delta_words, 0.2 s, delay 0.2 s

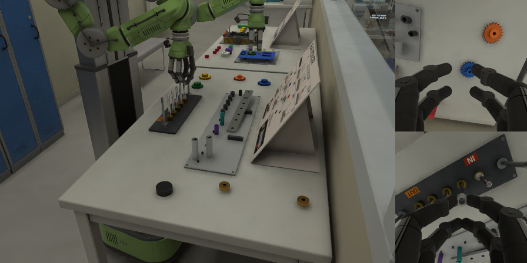R -66 420 1142, 0 100 0, 69 0 73, 9, tips 18 -11 147, 18 14 147, -18 7 146, -18 -5 146. L 236 373 1378, 0 100 0, 13 0 99, 25, tips 18 21 146, 18 -21 147, -18 -21 147, -18 21 147. Base. Camera 544, -1 49 87, 100 3 0

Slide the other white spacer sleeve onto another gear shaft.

R down 36 tipaway 0 close 9t500509496i500486494m500489495r500512494 L right 0 open 1t500500500i500500500m500500500r500500500 B500500500
